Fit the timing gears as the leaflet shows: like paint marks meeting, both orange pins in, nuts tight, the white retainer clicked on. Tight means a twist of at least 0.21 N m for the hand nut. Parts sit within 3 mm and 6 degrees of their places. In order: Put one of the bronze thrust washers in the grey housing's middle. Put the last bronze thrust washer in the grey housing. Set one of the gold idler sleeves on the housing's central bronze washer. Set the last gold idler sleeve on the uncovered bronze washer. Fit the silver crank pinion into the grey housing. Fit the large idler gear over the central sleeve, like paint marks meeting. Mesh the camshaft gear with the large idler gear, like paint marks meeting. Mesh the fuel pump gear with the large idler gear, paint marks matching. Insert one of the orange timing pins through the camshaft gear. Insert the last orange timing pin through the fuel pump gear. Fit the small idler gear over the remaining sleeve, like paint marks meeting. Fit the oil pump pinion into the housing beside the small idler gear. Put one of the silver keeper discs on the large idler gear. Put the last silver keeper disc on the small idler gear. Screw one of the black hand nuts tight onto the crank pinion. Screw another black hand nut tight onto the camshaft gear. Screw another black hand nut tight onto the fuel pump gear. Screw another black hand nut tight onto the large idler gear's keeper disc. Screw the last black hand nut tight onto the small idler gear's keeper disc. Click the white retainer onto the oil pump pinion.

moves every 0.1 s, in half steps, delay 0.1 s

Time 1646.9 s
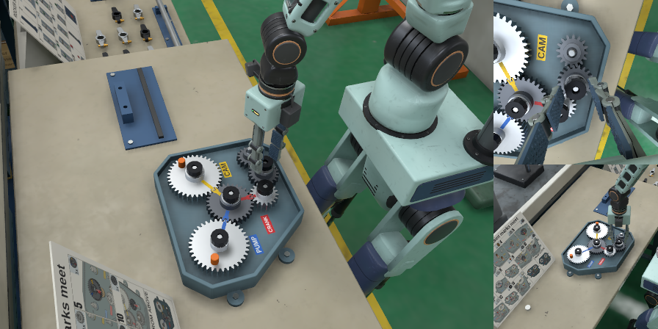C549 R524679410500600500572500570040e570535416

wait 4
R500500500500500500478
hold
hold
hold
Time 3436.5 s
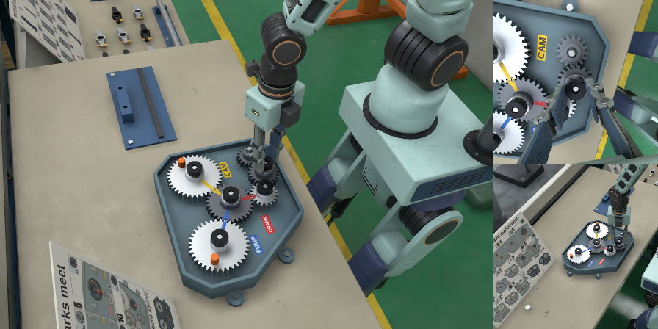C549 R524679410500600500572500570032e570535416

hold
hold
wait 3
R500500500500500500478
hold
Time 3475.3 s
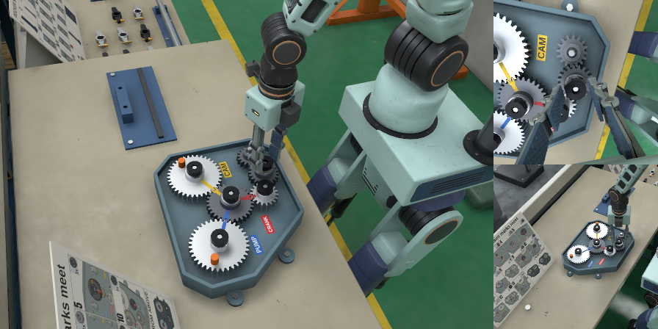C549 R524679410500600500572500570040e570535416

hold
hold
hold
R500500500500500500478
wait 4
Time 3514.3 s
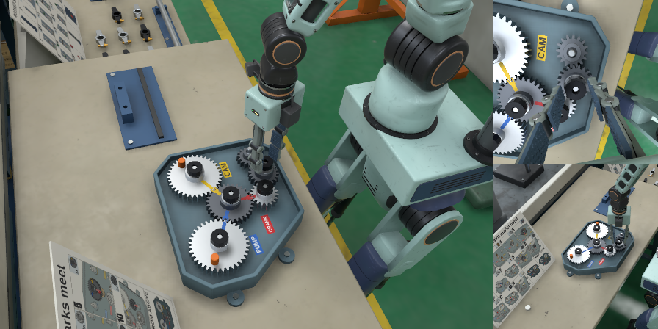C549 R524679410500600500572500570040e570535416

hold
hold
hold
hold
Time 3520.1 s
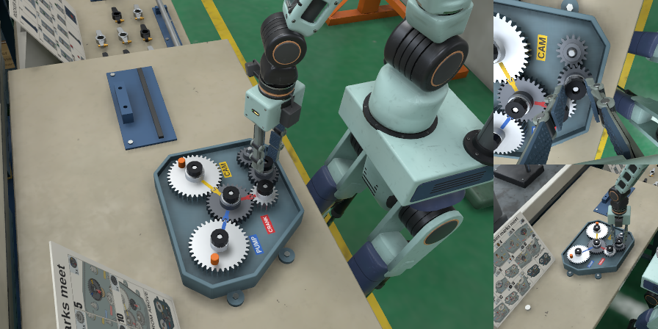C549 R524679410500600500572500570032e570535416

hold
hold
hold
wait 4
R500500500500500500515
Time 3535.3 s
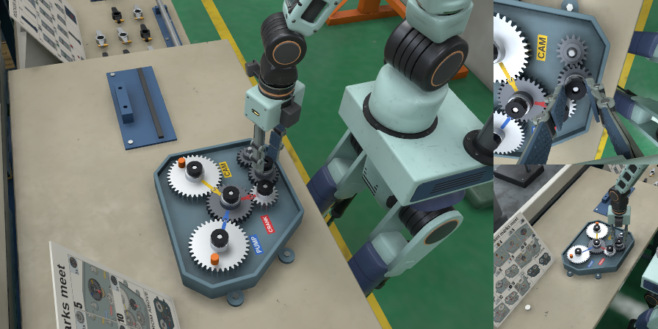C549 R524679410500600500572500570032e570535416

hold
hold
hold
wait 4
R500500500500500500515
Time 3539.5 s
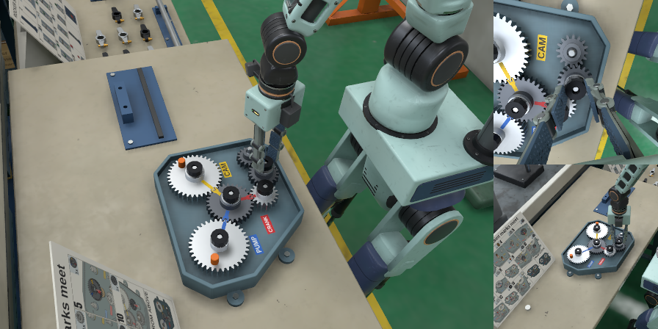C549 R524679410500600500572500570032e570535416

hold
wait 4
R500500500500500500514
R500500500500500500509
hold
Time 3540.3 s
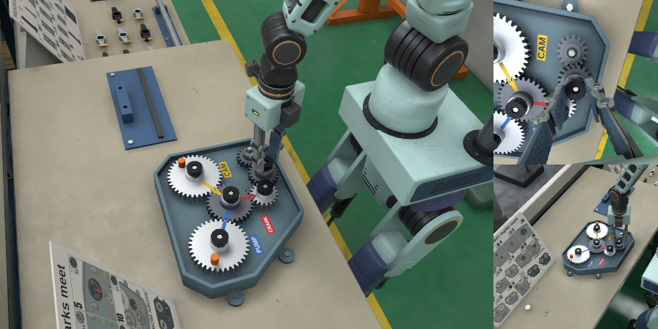C549 R524679410500600500572500570035e570535416

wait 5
R500500500500500500478
hold
hold
hold
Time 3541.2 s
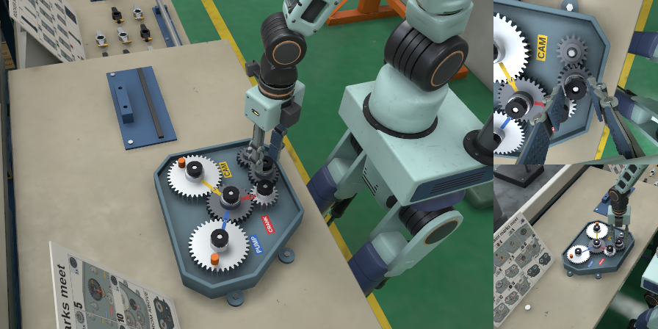C549 R524679410500600500572500570035e570535416

hold
hold
hold
hold
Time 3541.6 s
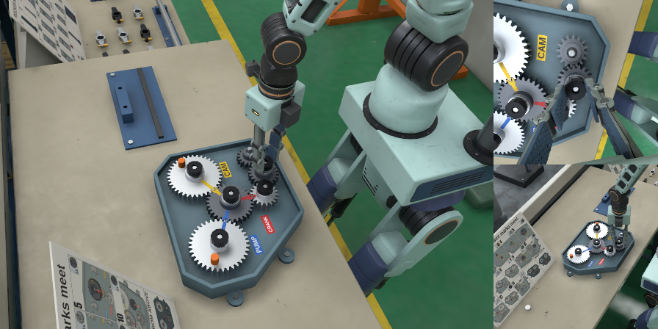C549 R524679410500600500572500570031e570535416

hold
hold
hold
R500500500500500500515
R500500500500500500509
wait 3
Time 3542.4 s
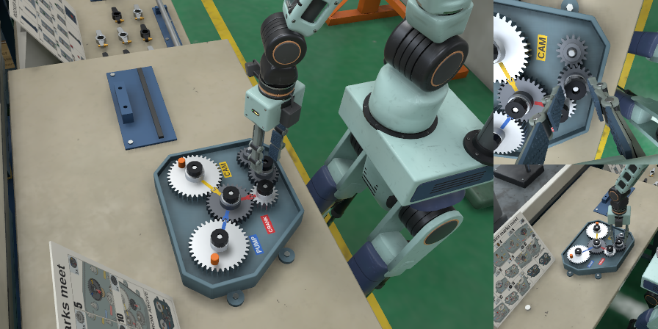C549 R524679410500600500572500570040e570535416

hold
hold
hold
R500500500500500500478
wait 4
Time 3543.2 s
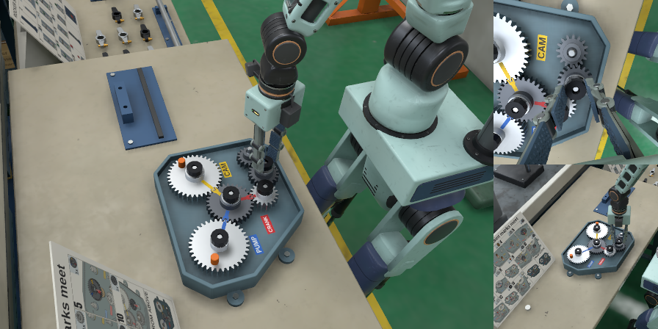C549 R524679410500600500572500570032e570535416

hold
hold
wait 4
R500500500500500500515
R500500500500500500509
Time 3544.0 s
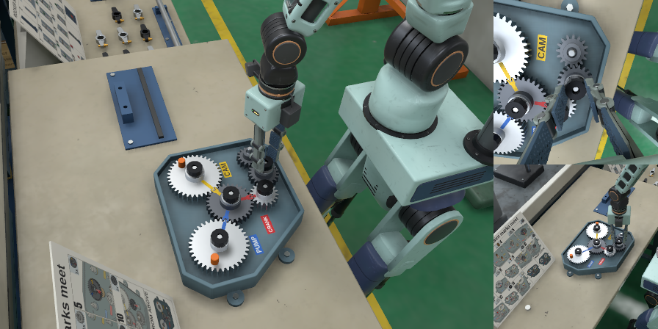C549 R524679410500600500572500570031e570535416

hold
hold
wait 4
R500500500500500500478
hold
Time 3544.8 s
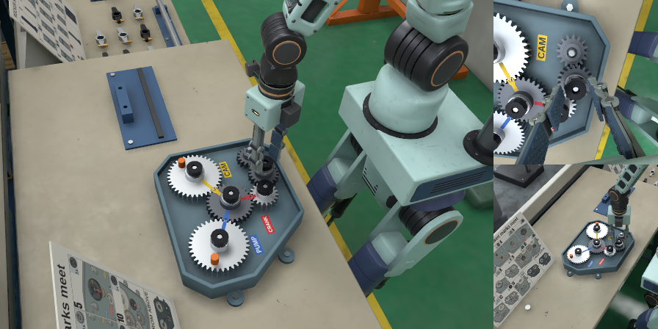C549 R524679410500600500572500570040e570535416

hold
hold
hold
hold
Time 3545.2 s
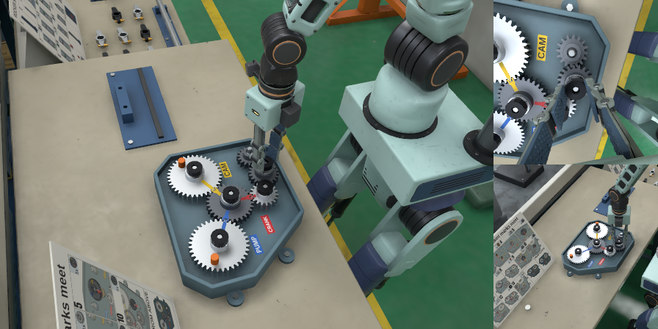C549 R524679410500600500572500570032e570535416

hold
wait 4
R500500500500500500515
R500500500500500500509
hold
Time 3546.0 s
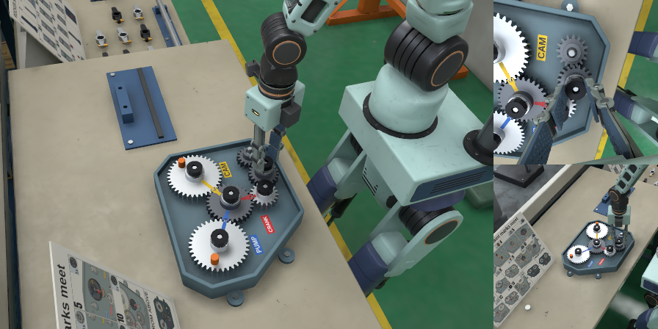C549 R524679410500600500572500570034e570535416

hold
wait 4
R500500500500500500478
hold
hold
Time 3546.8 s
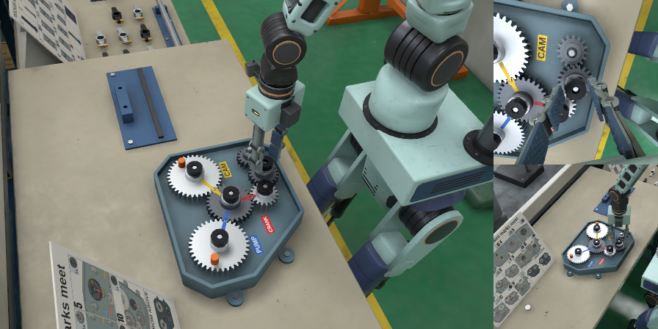C549 R524679410500600500572500570038e570535416

hold
hold
hold
hold
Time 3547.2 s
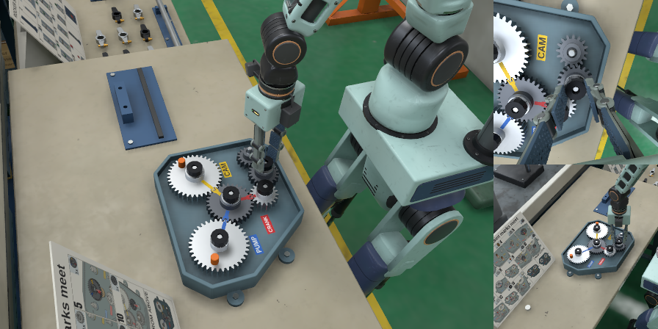C549 R524679410500600500572500570031e570535416

hold
hold
hold
hold
R500500500500500500514
R500500500500500500509
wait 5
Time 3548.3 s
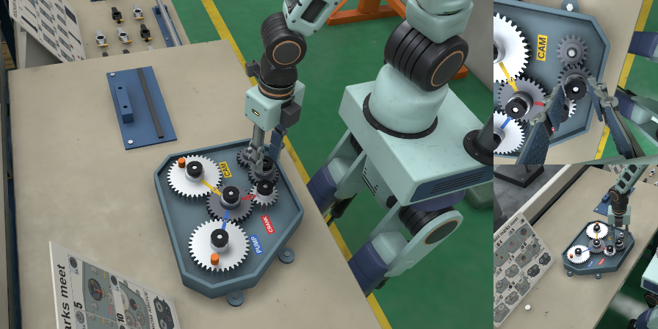C549 R524679410500600500572500570041e570535416

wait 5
R500500500500500500478
hold
hold
hold
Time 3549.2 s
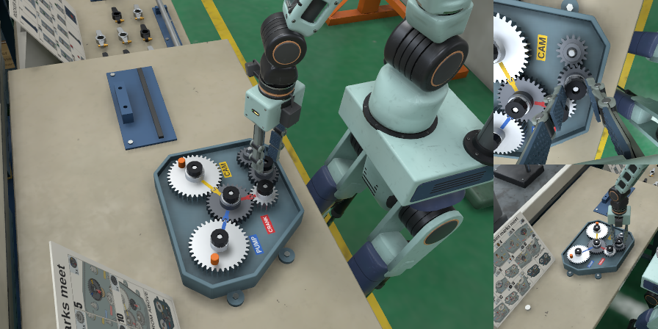C549 R524679410500600500572500570032e570535416

hold
hold
hold
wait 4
R500500500500500500515
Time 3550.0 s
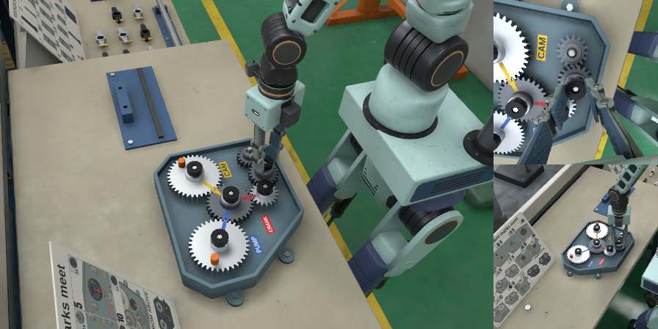C549 R524679410500600500572500570031e570535416

R500500500500500500509
hold
hold
hold
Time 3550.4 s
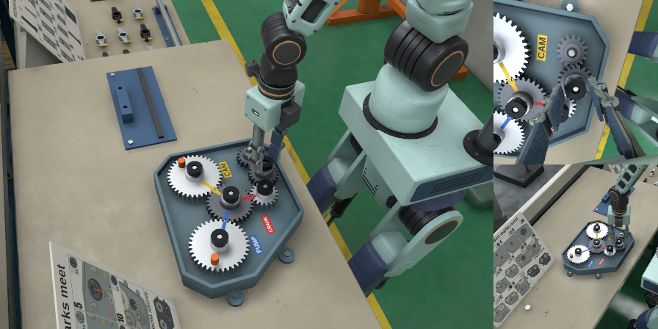C549 R524679410500600500572500570040e570535416

hold
hold
hold
R500500500500500500478
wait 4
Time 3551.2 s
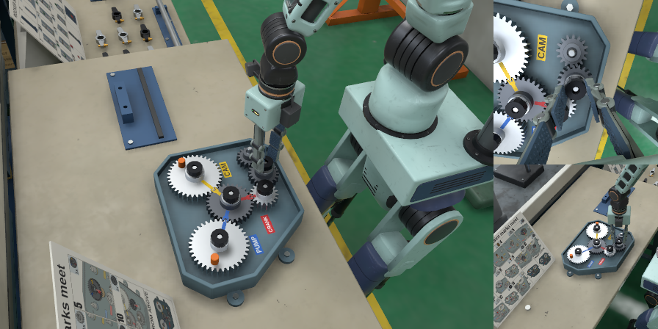C549 R524679410500600500572500570032e570535416

hold
hold
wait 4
R500500500500500500514
R500500500500500500509
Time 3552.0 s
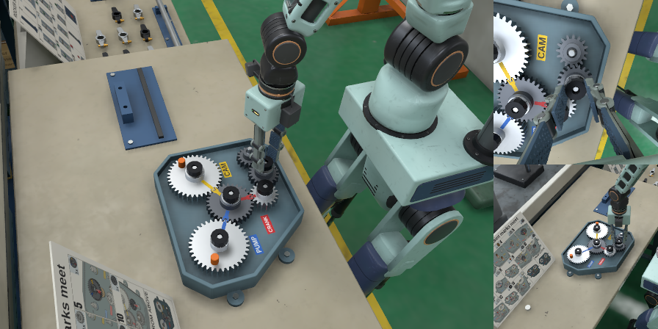C549 R524679410500600500572500570031e570535416

hold
hold
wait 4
R500500500500500500478
hold
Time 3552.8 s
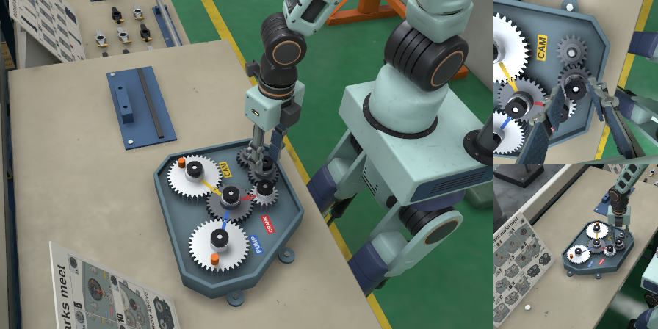C549 R524679410500600500572500570040e570535416

hold
hold
hold
hold
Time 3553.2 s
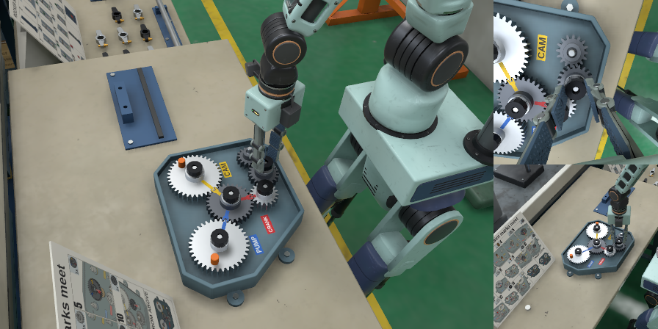C549 R524679410500600500572500570032e570535416

hold
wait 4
R500500500500500500515
R500500500500500500509
hold
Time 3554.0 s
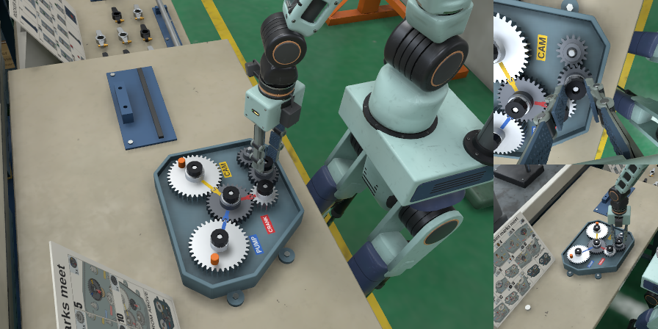C549 R524679410500600500572500570032e570535416

hold
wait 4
R500500500500500500478
hold
hold
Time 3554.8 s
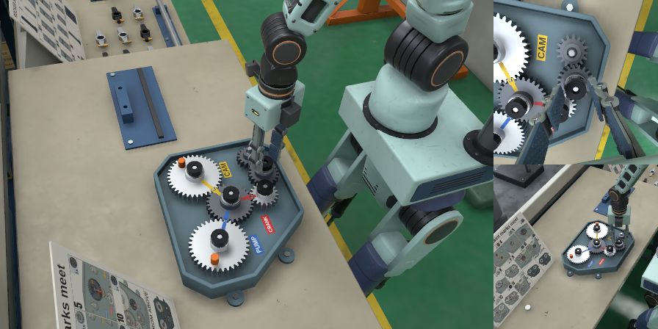C549 R524679410500600500572500570039e570535416

hold
hold
hold
hold
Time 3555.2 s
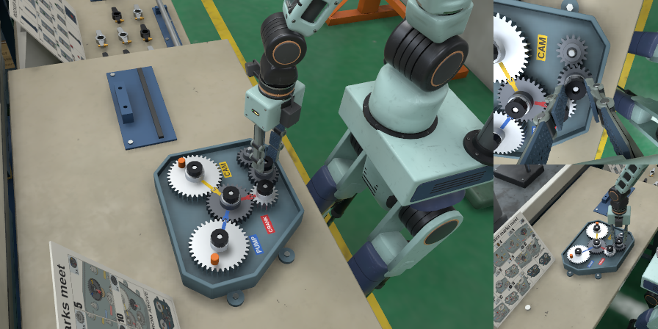C549 R524679410500600500572500570031e570535416

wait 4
R500500500500500500515
R500500500500500500509
hold
hold
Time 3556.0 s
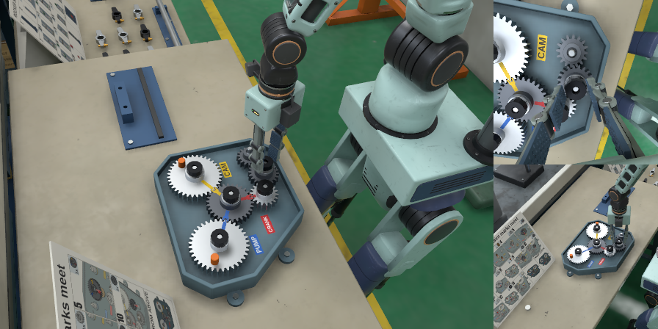C549 R524679410500600500572500570041e570535416

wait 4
R500500500500500500478
hold
hold
hold
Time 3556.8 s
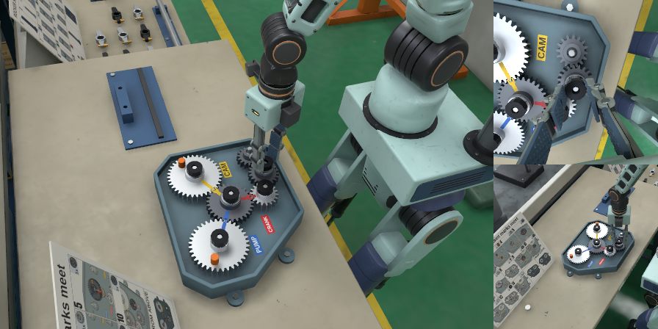C549 R524679410500600500572500570032e570535416

hold
hold
hold
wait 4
R500500500500500500515
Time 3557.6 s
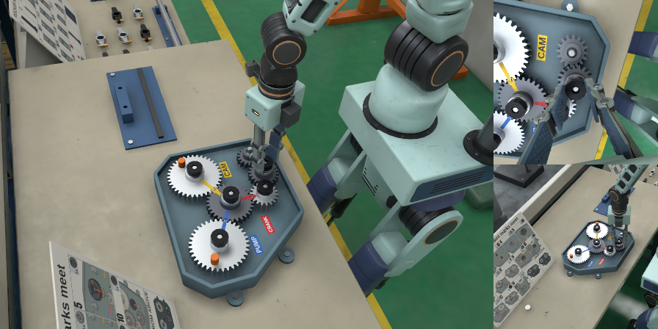C549 R524679410500600500572500570031e570535416

R500500500500500500509
hold
hold
hold
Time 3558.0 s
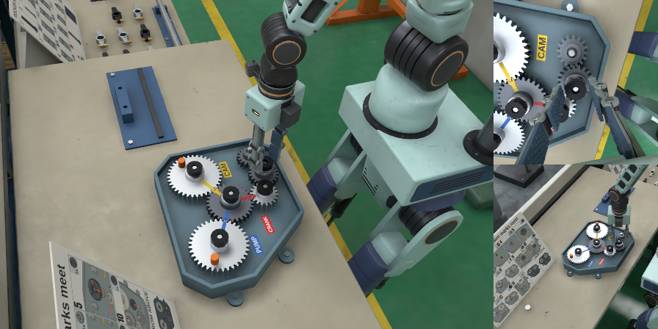C549 R524679410500600500572500570040e570535416

hold
hold
hold
R500500500500500500478
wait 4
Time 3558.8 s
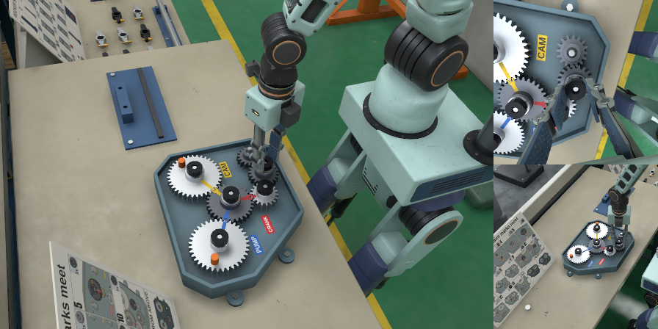C549 R524679410500600500572500570032e570535416

hold
hold
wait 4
R500500500500500500514
R500500500500500500509
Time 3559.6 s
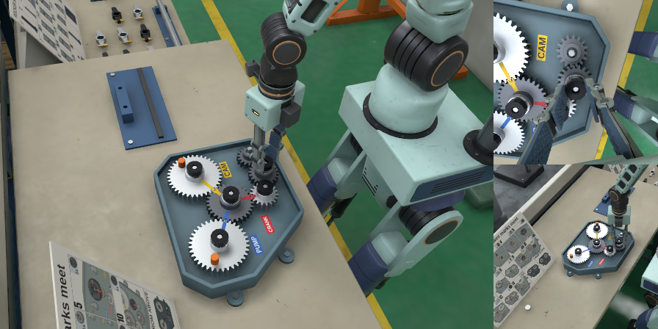C549 R524679410500600500572500570031e570535416

hold
hold
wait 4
R500500500500500500478
hold
